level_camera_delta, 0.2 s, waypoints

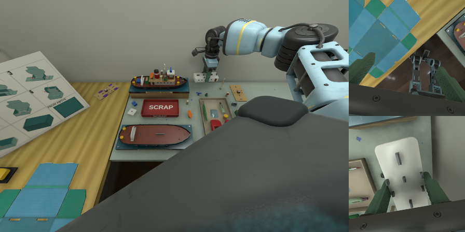R 185 424 591, 0 100 0, -7 0 100, 56. L -407 115 14, 0 100 0, 84 0 54, 110. Base. Head -32 54. Camera 517, 0 81 58, 100 0 0

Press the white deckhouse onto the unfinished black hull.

R457461453500437500496 L500500500500500500500 B500500500 E502499
